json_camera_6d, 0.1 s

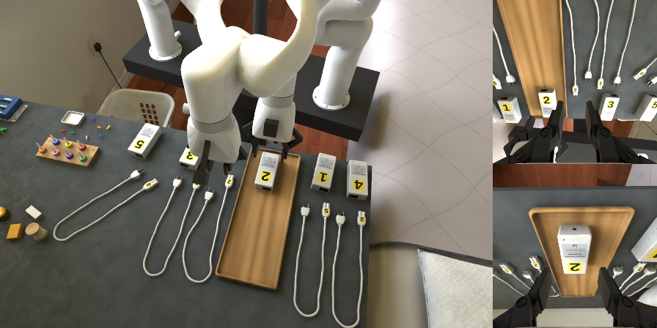R 63 -33 879, -6 79 61, 97 19 -15, 67. L -62 -3 735, 1 55 84, -97 -19 14, 32. Camera 1566, -1 -55 -83
{"right": {"position": [0.063, -0.033, 0.879], "rotation": [0.235, -0.582, 0.778, 0.970, 0.194, -0.148], "gripper": 0.067}, "left": {"position": [-0.062, -0.003, 0.735], "rotation": [-0.237, 0.813, -0.531, -0.971, -0.194, 0.137], "gripper": 0.032}}

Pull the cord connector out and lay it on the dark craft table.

{"right": {"position": [0.065, -0.067, 0.846], "rotation": [0.235, -0.584, 0.777, 0.970, 0.197, -0.146], "gripper": 0.067}, "left": {"position": [-0.062, -0.003, 0.735], "rotation": [-0.237, 0.813, -0.531, -0.971, -0.194, 0.137], "gripper": 0.032}}
